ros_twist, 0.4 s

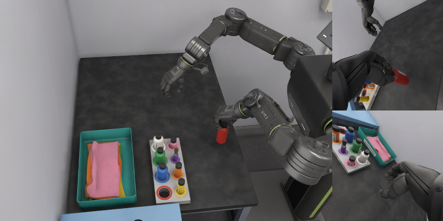R 575 -169 180, 1 0 -100, 94 34 1, 36, tips 12 15 104, 18 64 105, 3 64 105, -11 64 102, -24 66 92. L 406 -1 166, 0 0 -100, -81 58 0, 16, tips 13 -24 104, 18 -52 105, 4 -52 106, -11 -46 102, -23 -47 92. Base. Camera 739 782 1107, -10 -68 -73, -99 12 3

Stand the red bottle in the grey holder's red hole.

right_twist: {linear: {x: 0.000, y: 0.001, z: 0.000}, angular: {x: 0.00, y: 0.00, z: 0.00}}
right_gripper: {position: 0.036}
right_thumb: {thumb_x: 0.000, thumb_y: 0.000, thumb_z: 0.000}
right_index: {index_x: 0.000, index_y: 0.000, index_z: 0.000}
right_middle: {middle_x: 0.000, middle_y: 0.000, middle_z: 0.000}
right_ring: {ring_x: 0.000, ring_y: 0.000, ring_z: 0.000}
right_little: {little_x: 0.000, little_y: 0.000, little_z: 0.000}
left_twist: {linear: {x: 0.084, y: 0.086, z: 0.052}, angular: {x: -0.01, y: -0.01, z: 0.20}}
left_gripper: {position: 0.001}
left_thumb: {thumb_x: 0.000, thumb_y: 0.000, thumb_z: 0.000}
left_index: {index_x: 0.000, index_y: 0.000, index_z: 0.000}
left_middle: {middle_x: 0.000, middle_y: 0.000, middle_z: 0.000}
left_ring: {ring_x: 0.000, ring_y: 0.000, ring_z: 0.000}
left_little: {little_x: 0.000, little_y: 0.000, little_z: 0.000}
cmd_vel: {linear: {x: 0.000, y: 0.000}, angular: {z: 0.000}}
